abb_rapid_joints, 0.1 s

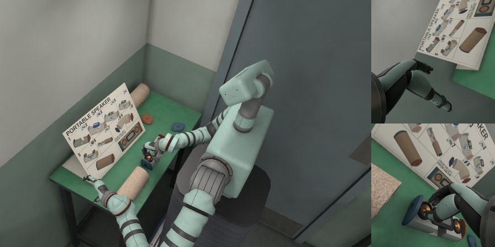R joints 18 10 -54 110 25 -121 111, 353 -27 62, 0 0 -100, 97 -24 0, 23, tips 12 22 104, 18 57 105, 3 57 105. L joints -3 60 -27 119 -9 -31 59, 436 299 134, 61 8 -79, -73 45 -51, 81, tips 13 10 103, 18 -89 104, 3 -89 105. Torso joints 356. Base. Camera -11 800 1263, 18 -67 -72, -89 -43 18
T_ROB_R: MoveAbsJ [18.1,10.3,-53.8,109.5,25.3,-121.4,111.3], vmax, fine, tool0;
T_ROB_R: g_MoveTo 22.7;
T_ROB_R: Set_thumb [12.4,21.6,104.3];
T_ROB_R: Set_index [17.6,56.9,105.3];
T_ROB_R: Set_middle [3.3,57.0,105.2];
T_ROB_L: MoveAbsJ [-2.6,59.8,-27.0,119.4,-9.4,-31.3,58.8], vmax, fine, tool0;
T_ROB_L: g_MoveTo 80.6;
T_ROB_L: Set_thumb [12.7,10.3,103.3];
T_ROB_L: Set_index [17.8,-89.0,104.3];
T_ROB_L: Set_middle [3.4,-89.5,105.3];
Set_torso [355.7];
Set_base [0.0,0.0,0.0];

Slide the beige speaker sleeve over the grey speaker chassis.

T_ROB_R: MoveAbsJ [17.9,9.7,-53.0,110.3,25.7,-122.7,110.8], vmax, fine, tool0;
T_ROB_R: g_MoveTo 22.8;
T_ROB_R: Set_thumb [12.4,21.9,104.2];
T_ROB_R: Set_index [17.6,56.8,105.2];
T_ROB_R: Set_middle [3.3,56.6,104.9];
T_ROB_L: MoveAbsJ [-2.6,59.8,-27.0,119.3,-9.5,-31.2,58.8], vmax, fine, tool0;
Set_base [-0.1,0.0,0.0];
